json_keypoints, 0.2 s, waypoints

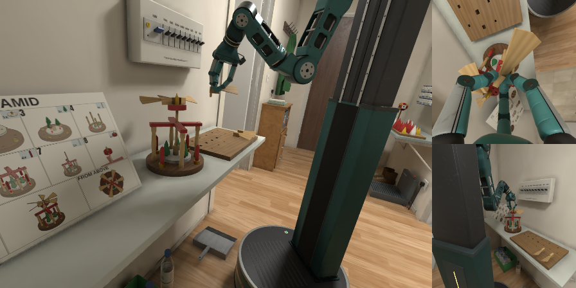R 450 -67 1060, 21 -2 -98, -5 100 -3, 6, tips 0 -20 153, 5 3 153, -7 4 152. Base. Camera 605 722 1112, -20 -92 -32, -98 18 9
{"arm": {"points": [424.6, -65.0, 1177.2, 450.9, -80.0, 1060.3, 449.5, -54.0, 1059.6], "thumb": [0.0, -20.1, 152.9], "index": [5.5, 3.2, 152.6], "middle": [-6.6, 3.8, 152.1]}, "base": [0.0, 0.0, 0.000]}

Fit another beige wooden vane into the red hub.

{"arm": {"points": [435.1, -49.8, 1159.9, 461.7, -59.0, 1042.9, 460.3, -39.0, 1042.7], "thumb": [0.0, -7.2, 147.5], "index": [-9.0, -5.2, 143.4], "middle": [5.6, -3.7, 143.9]}}
